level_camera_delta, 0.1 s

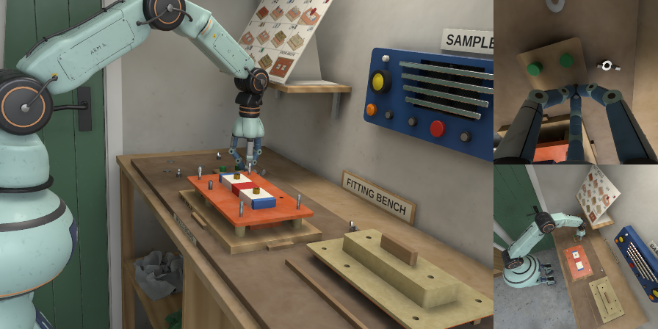R 21 413 1361, -1 100 0, 94 1 -33, 5, tips 0 -10 146, 9 5 146, -10 6 146. Base. Camera 475, 2 29 96, 100 -6 0

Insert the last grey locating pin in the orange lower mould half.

R500496500500500500495t500509495i488493493m512493493
